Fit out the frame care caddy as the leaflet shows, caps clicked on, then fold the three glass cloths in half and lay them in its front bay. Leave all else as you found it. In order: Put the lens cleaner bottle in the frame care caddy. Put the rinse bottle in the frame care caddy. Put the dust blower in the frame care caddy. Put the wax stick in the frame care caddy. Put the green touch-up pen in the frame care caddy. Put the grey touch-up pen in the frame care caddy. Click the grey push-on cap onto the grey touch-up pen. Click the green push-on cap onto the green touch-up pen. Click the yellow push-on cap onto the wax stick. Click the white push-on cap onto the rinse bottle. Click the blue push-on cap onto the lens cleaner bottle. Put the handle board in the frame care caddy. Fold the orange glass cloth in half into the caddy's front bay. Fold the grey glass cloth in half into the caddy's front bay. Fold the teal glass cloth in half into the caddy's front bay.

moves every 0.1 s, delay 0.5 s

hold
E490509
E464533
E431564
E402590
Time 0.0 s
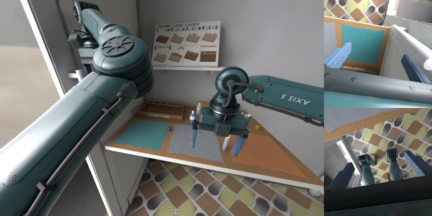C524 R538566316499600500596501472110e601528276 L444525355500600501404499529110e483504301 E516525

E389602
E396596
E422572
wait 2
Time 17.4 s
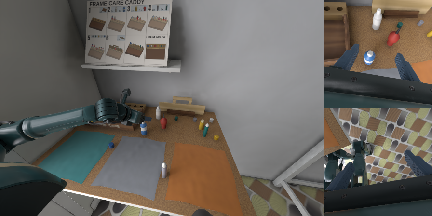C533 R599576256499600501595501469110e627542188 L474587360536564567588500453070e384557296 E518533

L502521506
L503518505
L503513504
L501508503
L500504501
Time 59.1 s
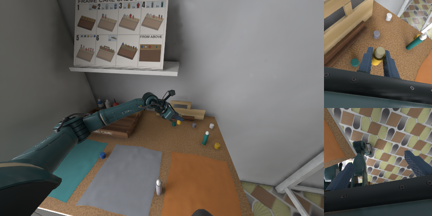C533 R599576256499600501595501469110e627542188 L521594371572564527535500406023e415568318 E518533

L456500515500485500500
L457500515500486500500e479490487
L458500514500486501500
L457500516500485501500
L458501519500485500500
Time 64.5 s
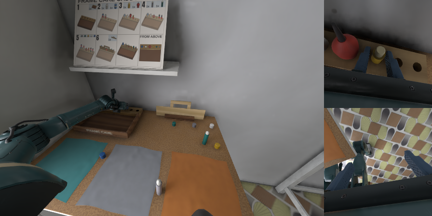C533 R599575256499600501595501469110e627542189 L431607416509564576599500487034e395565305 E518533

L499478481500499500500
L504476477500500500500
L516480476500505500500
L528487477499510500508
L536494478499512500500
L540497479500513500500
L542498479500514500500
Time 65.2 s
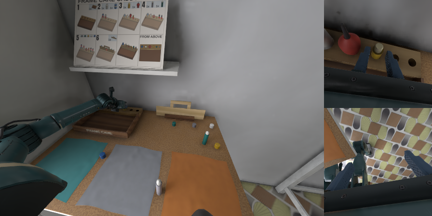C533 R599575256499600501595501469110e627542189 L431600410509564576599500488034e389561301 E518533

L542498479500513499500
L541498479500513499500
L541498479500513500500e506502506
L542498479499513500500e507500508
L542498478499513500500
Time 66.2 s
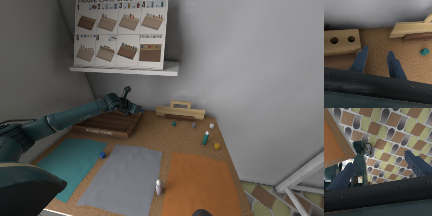C533 R599575256499600501595501469110e627542189 L471593386540565565585500447042e391562303 E518533

L540500479500509500500
L541500478500510500500
L540500479500510500500e522505513
L540500479500510500500e523504513
L539501478500510500500e524504512
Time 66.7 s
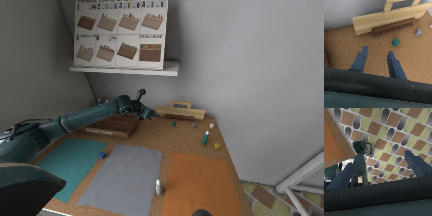C533 R599575256499600501595501469110e627542189 L493593374553564555572500431042e399566308 E518533

L540501478500510500500
L540500479500509500500
L540500478500509499500
L539500478500510500500
L539501479500510500500
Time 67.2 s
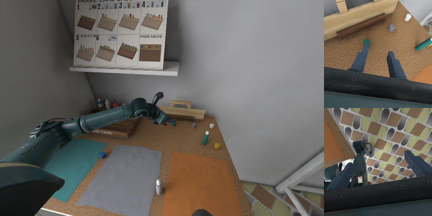C533 R599575256499600501595501469110e627542189 L515592362562564544558500419042e411570315 E518533

L540503480499509500500
L537510486499507500500
L532515493500505500500
L525520500
L519521504
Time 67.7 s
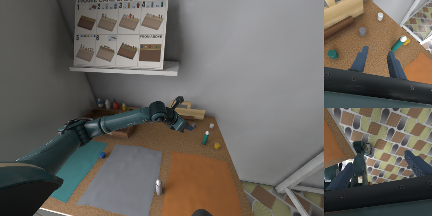C533 R599575256499600501595501469110e627542189 L537593351569564533542500409042e427573320 E518533

L513518504
L509512503
L504506502
L501502501
hold
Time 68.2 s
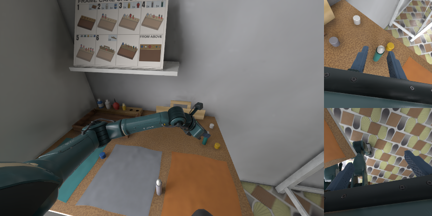C533 R599575256499600501595501469110e627542189 L554600346572565525533500406042e441577321 E518533

hold
L500500498500500500496
L501499497
L501500498500500500494
hold
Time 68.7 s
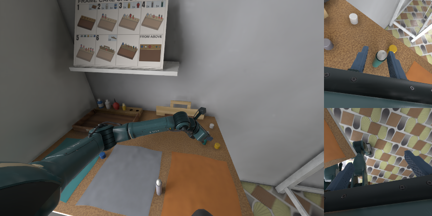C533 R599575256499600501595501469110e627542189 L557605347572565525533500406042e444578320 E518533

L500500500500500500494
hold
L500500500500500500494
hold
L500500500500500500494
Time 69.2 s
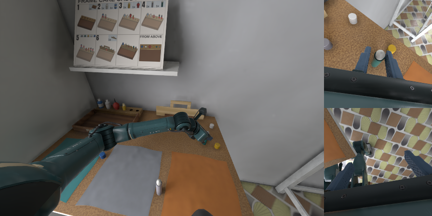C533 R599575256499600501595501469110e627542189 L557605346572565525533500406032e444578320 E518533

hold
L500500500500500500494
hold
hold
L500491500
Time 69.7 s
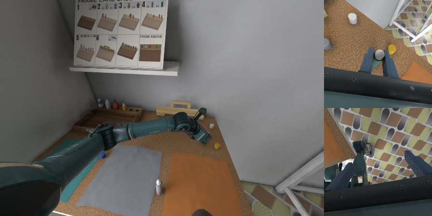C533 R599575256499600501595501469110e627542189 L557605346572565525533500406019e444578320 E518533

L499480500e499488506
L498470501
L495467502
L486473508500497500500
L475484513500494499500
L466493518500493499500
L462498520500492500500
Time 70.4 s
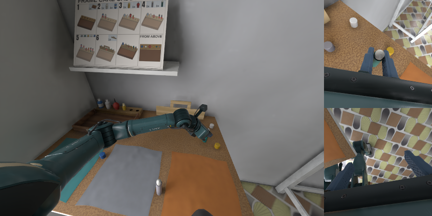C533 R599575256499600501595501469110e627542189 L557597347572565526534500406019e444574322 E518533

L461500520500492501500
L461501520500492500500
L461501520500492500500
L460501521500491500500
L461500520500491500500e471494491
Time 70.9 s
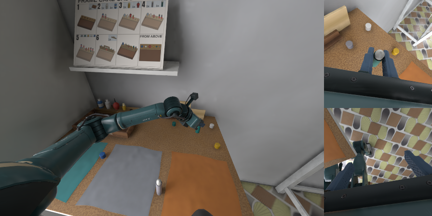C533 R599575256499600501595501469110e627542189 L543589354569564533543500410019e432571322 E518533

L461500520500492500500e473492491
L460500520500492500500e475493490
L460501520500491500500e476494489
L461500520500491500500
L460500520500492501500
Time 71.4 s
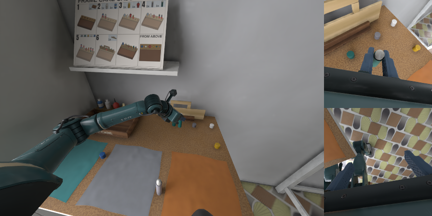C533 R599575256499600501595501469110e627542189 L521589365563564543557500418019e416569318 E518533

L460500520500492501500
L460500521500492500500
L461501520500492500500
L460501521500491500500
L461500523500489500500
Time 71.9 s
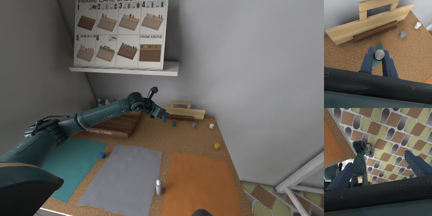C533 R599576256499600501595501469110e627542188 L500589376556564553569500428019e403566312 E518533

L462501526500486500500
L463502527500485500500
L463502528500485500500
L463502528500484500500
L464502528500484500500e502497503
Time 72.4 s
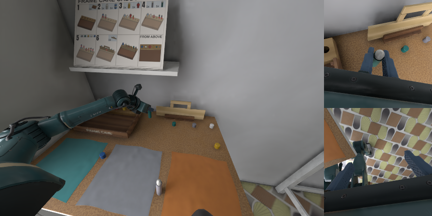C533 R599576256499600501595501469110e627542189 L478590387546564561580500440019e395563306 E518533

L463502529500484500500
L463502528500485501500
L470504523501488501500
L479507518501491500500
L489510512500495500500
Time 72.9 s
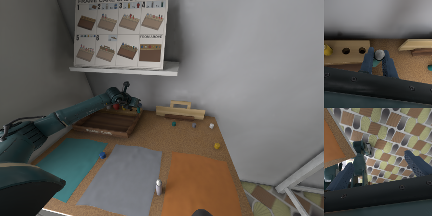C533 R599576256499600501595501469110e627542188 L458591402527565571594499466019e394562306 E518533

L495510507
L499506503
hold
L500500500
hold
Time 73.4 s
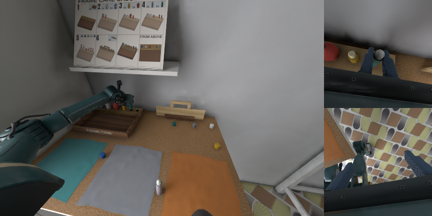C533 R599575256499600501595501469110e627542188 L444594414512565575599499485019e398563309 E518533

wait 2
L500501499
L500503500
L500504500
L500505500
L500505500
L500505500
L500505500
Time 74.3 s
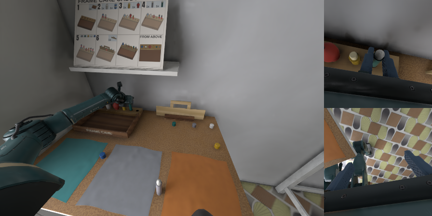C533 R599575256499600501595501469110e627542189 L443596415512565575599500485019e398564309 E518533

L500505500
L500505500
L500505500
L500505500
L500505500
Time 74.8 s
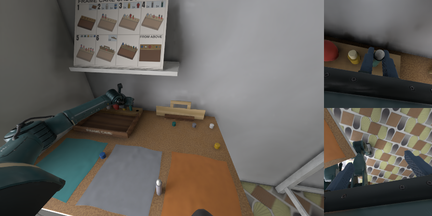C533 R599575256499600501595501469110e627542188 L444599415512565575599500485019e398565309 E518533

L500505500
L500505500
L500505500
hold
L500501500500500500500
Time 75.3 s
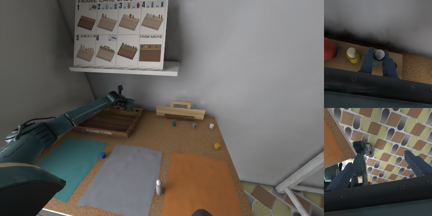C533 R599575256499600501595501469110e627542188 L443602415512565575599500485019e399566308 E518533

hold
hold
hold
hold
hold
L500501500499500500512
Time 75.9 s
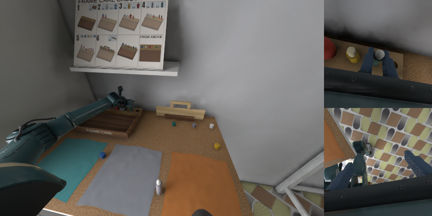C533 R599576256499600501595501469110e627542189 L443602415512564576599500485019e398566308 E518533

hold
hold
hold
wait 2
L500493494
L499486486
